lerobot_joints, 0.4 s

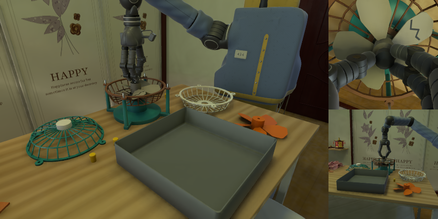R joints 135 42 -123 108 -81 30 134, 715 -297 168, 0 -1 -100, 97 25 0, 19, tips 0 -22 176, 15 19 177, -15 20 178. Torso joints 459. Base. Camera 1295 236 384, -75 -51 -43, -56 83 -1
{"j1.pos": 135.0, "j2.pos": 42.1, "j3.pos": -122.9, "j4.pos": 107.6, "j5.pos": -80.8, "j6.pos": 30.0, "j7.pos": 134.1, "grip.pos": 12, "thumb_x.pos": 0.0, "thumb_y.pos": -21.7, "thumb_z.pos": 176.1, "index_x.pos": 15.2, "index_y.pos": 19.1, "index_z.pos": 176.9, "middle_x.pos": -15.2, "middle_y.pos": 20.2, "middle_z.pos": 177.7, "t1.pos": 459.5, "forward.pos": 0.0, "left.pos": 0.0, "turn_left.pos": 0.0}

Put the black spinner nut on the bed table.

{"j1.pos": 137.1, "j2.pos": 41.2, "j3.pos": -126.1, "j4.pos": 107.7, "j5.pos": -78.3, "j6.pos": 31.1, "j7.pos": 91.5, "grip.pos": 3, "thumb_x.pos": 0.0, "thumb_y.pos": -7.7, "thumb_z.pos": 170.6, "index_x.pos": 15.2, "index_y.pos": 10.7, "index_z.pos": 174.2, "middle_x.pos": -15.2, "middle_y.pos": 9.5, "middle_z.pos": 174.1, "t1.pos": 459.8, "forward.pos": 0.0, "left.pos": 0.0, "turn_left.pos": 0.0}
